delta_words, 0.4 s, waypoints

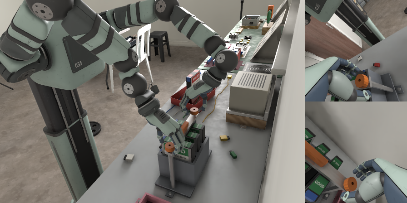R 4 456 522, -1 100 1, 80 1 -60, 47, tips 13 10 105, 17 69 105, 3 69 105, -11 70 102. L 101 458 697, -1 100 0, 100 1 1, 47, tips 12 -10 104, 18 -69 106, 4 -69 105, -10 -69 102. Base. Camera 650, -5 51 86, 99 11 0

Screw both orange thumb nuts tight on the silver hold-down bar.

R left 25 up 51 near 10 tipnear 3 ccw 17 tipright 5 open 1t500500500i500500500m500500500r500500500 L left 6 up 49 away 22 tipnear 3 ccw 17 tipright 3 close 1t500500500i500500500r500500500 B500500500
